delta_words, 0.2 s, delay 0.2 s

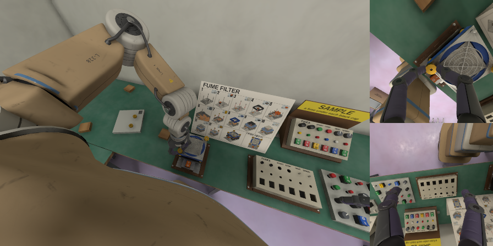R 440 334 -19, 0 100 0, -88 0 47, 126, tips 0 -74 146, 0 74 147. L -24 547 225, 0 100 0, 86 0 50, 17, tips 0 17 145, 0 -17 146. Base. Head 28 55. Camera 647, 0 82 57, 100 0 0

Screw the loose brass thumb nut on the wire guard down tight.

R right 0i500500500 L right 0 cw 57 close 15t500483493i500524489 B500500500
